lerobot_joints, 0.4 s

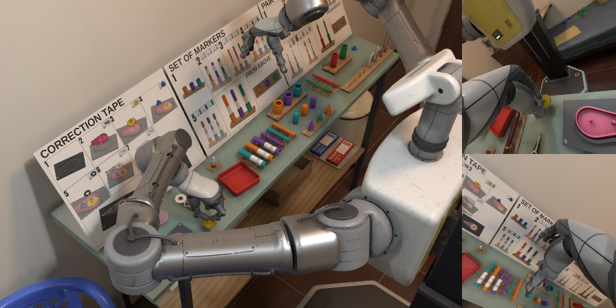R joints 91 59 -48 111 -104 100 -113, 549 -124 303, 0 0 -100, 100 0 0, 104, tips 9 -10 133, 25 112 135, 7 113 135, -11 113 131. L joints 71 66 -71 114 132 -83 -93, 454 214 40, -9 -6 -99, 86 49 -11, 0, tips 18 -42 123, 19 -60 124, 7 -48 72, -11 -45 64. Torso joints 589. Base. Camera -103 799 1123, 44 -53 -72, -77 -64 0
{"right_j1.pos": 90.6, "right_j2.pos": 59.2, "right_j3.pos": -48.1, "right_j4.pos": 111.0, "right_j5.pos": -103.9, "right_j6.pos": 100.5, "right_j7.pos": -112.7, "right_grip.pos": 100, "right_thumb_x.pos": 8.8, "right_thumb_y.pos": -10.0, "right_thumb_z.pos": 133.1, "right_index_x.pos": 24.9, "right_index_y.pos": 112.2, "right_index_z.pos": 134.9, "right_middle_x.pos": 6.5, "right_middle_y.pos": 112.7, "right_middle_z.pos": 135.3, "right_ring_x.pos": -11.4, "right_ring_y.pos": 113.1, "right_ring_z.pos": 131.3, "left_j1.pos": 71.2, "left_j2.pos": 66.2, "left_j3.pos": -71.2, "left_j4.pos": 114.5, "left_j5.pos": 131.8, "left_j6.pos": -83.4, "left_j7.pos": -92.6, "left_grip.pos": 0, "left_thumb_x.pos": 18.2, "left_thumb_y.pos": -42.2, "left_thumb_z.pos": 122.6, "left_index_x.pos": 19.2, "left_index_y.pos": -59.9, "left_index_z.pos": 124.4, "left_middle_x.pos": 7.2, "left_middle_y.pos": -48.0, "left_middle_z.pos": 72.1, "left_ring_x.pos": -10.8, "left_ring_y.pos": -45.5, "left_ring_z.pos": 63.8, "t1.pos": 588.6, "forward.pos": 0.0, "left.pos": 0.0, "turn_left.pos": 0.0}

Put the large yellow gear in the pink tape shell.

{"right_j1.pos": 90.6, "right_j2.pos": 59.2, "right_j3.pos": -48.2, "right_j4.pos": 111.0, "right_j5.pos": -103.9, "right_j6.pos": 100.4, "right_j7.pos": -112.8, "right_grip.pos": 100, "right_thumb_x.pos": 8.8, "right_thumb_y.pos": -9.9, "right_thumb_z.pos": 133.1, "right_index_x.pos": 24.9, "right_index_y.pos": 112.2, "right_index_z.pos": 134.9, "right_middle_x.pos": 6.5, "right_middle_y.pos": 112.7, "right_middle_z.pos": 135.4, "right_ring_x.pos": -11.4, "right_ring_y.pos": 113.0, "right_ring_z.pos": 131.4, "left_j1.pos": 70.7, "left_j2.pos": 70.9, "left_j3.pos": -70.4, "left_j4.pos": 107.9, "left_j5.pos": 133.6, "left_j6.pos": -91.0, "left_j7.pos": -100.7, "left_grip.pos": 0, "left_thumb_x.pos": 18.2, "left_thumb_y.pos": -46.9, "left_thumb_z.pos": 120.7, "left_index_x.pos": 20.0, "left_index_y.pos": -55.6, "left_index_z.pos": 121.7, "left_middle_x.pos": 7.2, "left_middle_y.pos": -47.0, "left_middle_z.pos": 73.1, "left_ring_x.pos": -10.8, "left_ring_y.pos": -44.5, "left_ring_z.pos": 64.8, "t1.pos": 588.1, "forward.pos": 0.0, "left.pos": 0.1, "turn_left.pos": 0.0}
